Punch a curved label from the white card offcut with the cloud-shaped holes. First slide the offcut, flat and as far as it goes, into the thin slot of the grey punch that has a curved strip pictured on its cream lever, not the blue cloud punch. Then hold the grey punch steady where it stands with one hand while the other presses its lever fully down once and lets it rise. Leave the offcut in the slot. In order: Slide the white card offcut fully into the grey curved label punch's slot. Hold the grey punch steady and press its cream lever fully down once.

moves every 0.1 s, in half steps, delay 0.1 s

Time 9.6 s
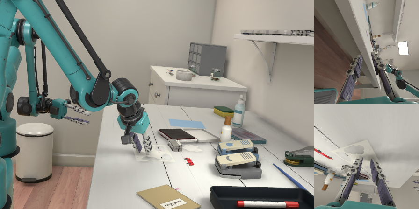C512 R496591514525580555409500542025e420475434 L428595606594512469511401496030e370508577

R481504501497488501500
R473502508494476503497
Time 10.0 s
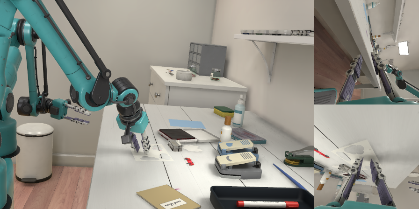C512 R494591515521581555406501535022e419475434 L428595606594512469511401496030e370508577

R475502521488452505500
R478502524486450504500
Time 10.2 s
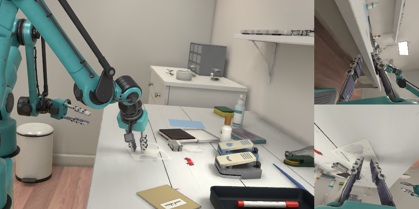C512 R492591516514583554403501524024e420476434 L428595606594512469511401496030e370508577

R480502528485450503500
R481502531483450502500
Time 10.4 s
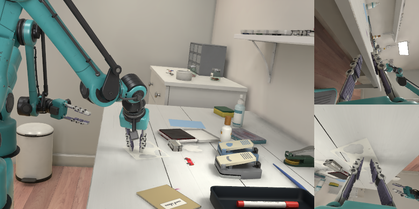C512 R490591518506585553401500510024e422476436 L428595606594512469511401496030e370508577

R480502533482450499500
R481502535482450499500
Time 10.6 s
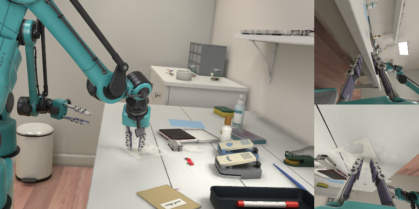C512 R489591521499587549400500497024e424477438 L428595606594512469511401496030e370508577

R480502537481450497500
R481502540481452497500
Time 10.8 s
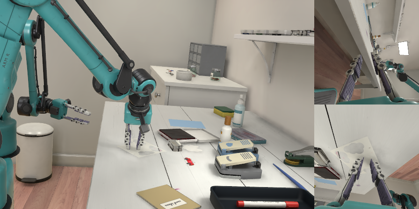C512 R487591523493590544401500483024e426478440 L428595606594512469511401496030e370508577

R480502541480452494500
R479502543480452494500
